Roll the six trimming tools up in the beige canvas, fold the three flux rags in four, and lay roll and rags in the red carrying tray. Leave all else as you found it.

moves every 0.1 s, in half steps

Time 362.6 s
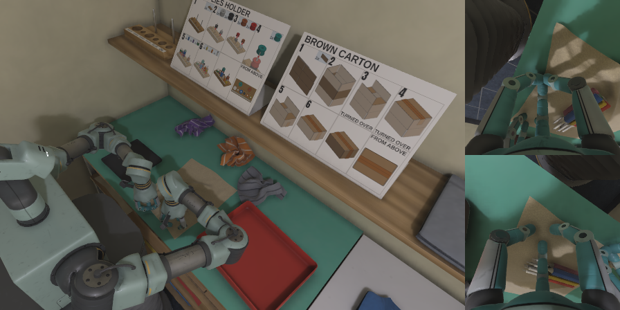C546 R462758408500600500430500571028t500478647i519511647m481511647e511704358 L433759425500600501475499597000t500508644i505498642m494497643e383708473

R503496496t500491501 L502488500
R503490496t500491501i508504501m491505501 L502484498
R503486495t500493501m493504501 L502482498
R501482494t500496500i504502500m495502500 L502480498
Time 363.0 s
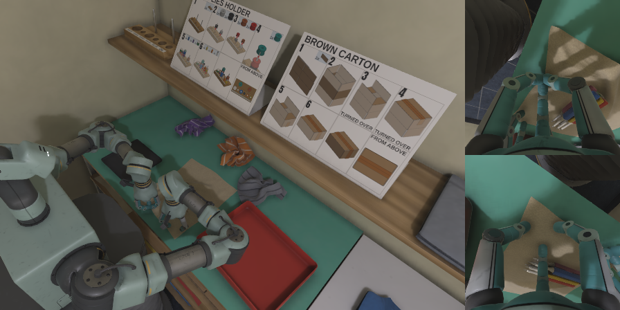C546 R463758407500600499430500571047t500468648i526515648m472517647e512703358 L433757425500600501475499597000t500508644i505498642m494498643e384707473

R501480494t500501499i500500499m501499499 L502480500
R501480496t500501499i501500499m501498499 L502480500
R503482496m502499499 L502480500
R503482496t500499500i502501500m499500500 L504480501i483509488
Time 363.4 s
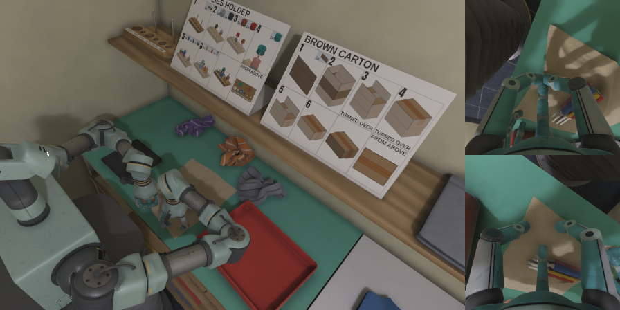C546 R463755407500600500430500571048t500468647i527515647m472516647e512701357 L434754426500600501475499597000t500508644i505498642m494498643e385705474

R501484496m499500500 L504484501t500503503i503497504m497497504
R501486496 L502486500t500501503i502498504m498498504
Lt500499502i500499503m500499503
Lt500496500i497501501m503501501
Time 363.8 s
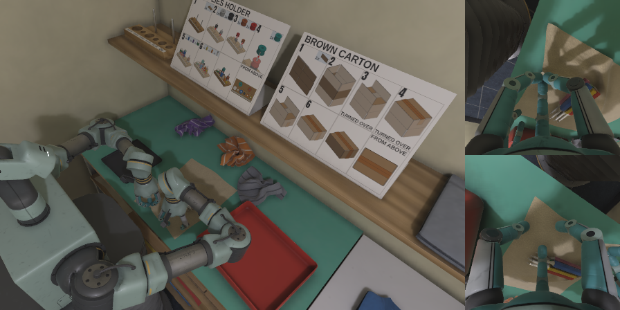C546 R463753406500600499430500571050t500467647i528516647m471516647e513700357 L434752426500600501475499597002t500509647i507496646m492496647e385703474

Lt500495500i496502500m504502500
Lt500492496i491505494m509505494
Lt500494497i494503496m506504496
Li494504497m506503497
Lt500495498
R498498500 Li494504497
Lm506504497
hold
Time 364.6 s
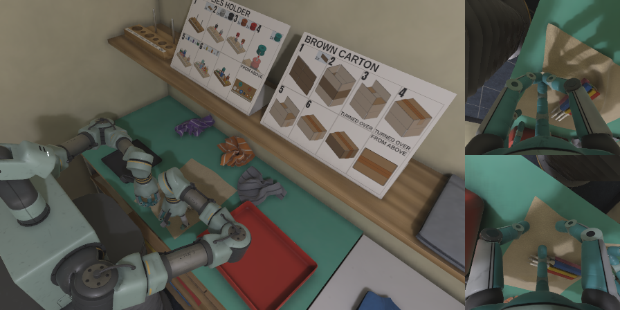C546 R463753407500600499430500571050t500467647i528516647m471516647e513700357 L434752426500600501475499597000t500507647i506496647m493496647e385703474

hold
hold
Li494503497
hold
hold
hold
Lt500496498
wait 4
Li495502497m505503497
L498498500t500499498i498501498m503502498
Lt500503499i502498499m498499499
L500498500t500505499i505497499m496498499
Li504497500
